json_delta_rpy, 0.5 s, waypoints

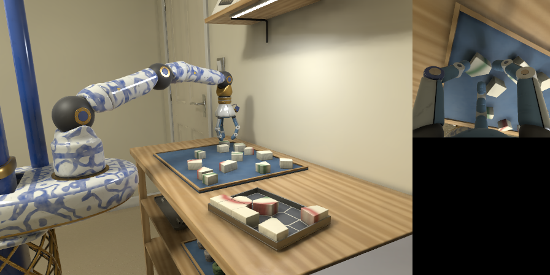R 667 218 56, 0 0 -100, -11 -99 0, 45, tips 0 -30 147, 26 15 147, -26 15 147. Base. Camera 64 -911 310, 40 89 -19, 91 -42 -4

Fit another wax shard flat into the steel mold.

{"arm": {"position": {"x": 0.5, "y": 2.9, "z": -20.8}, "rotation": {"roll": 0.5, "pitch": -0.2, "yaw": 0.0}, "thumb": {"thumb_x": 0.0, "thumb_y": 0.4, "thumb_z": 0.0}, "index": {"index_x": -0.2, "index_y": -0.3, "index_z": -0.4}, "middle": {"middle_x": -0.1, "middle_y": 0.0, "middle_z": -0.1}}, "base": {"forward": 0.0, "left": 0.2, "turn_left": 0.0}}
